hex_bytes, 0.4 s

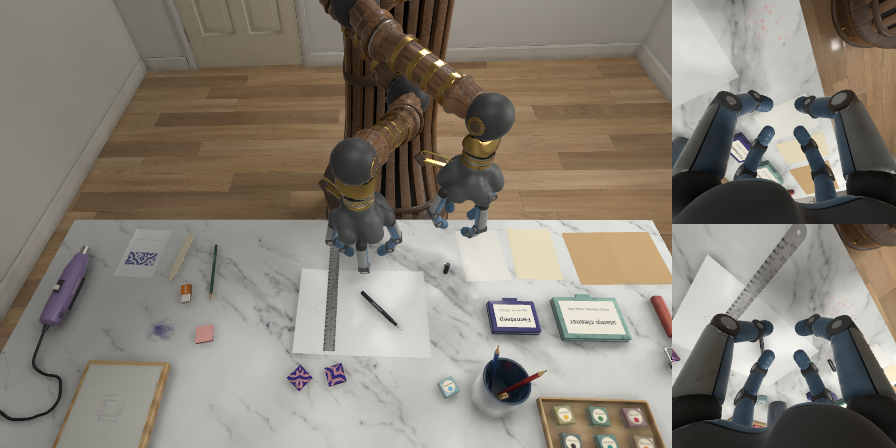R 22 757 496, 7 100 2, 100 -7 -5, 50, tips 0 -35 179, 35 0 179, 0 35 179, -35 0 179. L 238 737 564, -1 100 -1, -32 1 95, 50, tips 0 34 178, 35 0 179, 0 -35 179, -35 0 179. Camera 852, -5 80 60, 100 6 0

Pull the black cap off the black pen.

8067F78008008007FFBE48008008008008008008008008008008008007B486D7BE8008007FFBEE800800800800800800800800800800800800
